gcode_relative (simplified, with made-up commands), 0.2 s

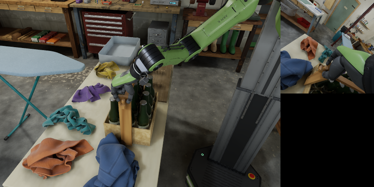R 510 -515 296, -5 -1 -100, 23 -97 0, 14, tips 15 26 124, 15 68 126, 6 44 69, -10 41 62. Base. Camera 976 -176 773, -69 -39 -61, -50 87 1

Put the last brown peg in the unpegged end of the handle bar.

G91 G1 X0.3 Y0.8 Z5.6 A0.0 B0.0 C0.0 S13.6
M100 (middle) 0.0 -1.3 3.7
M100 (ring) -0.2 -0.4 1.1
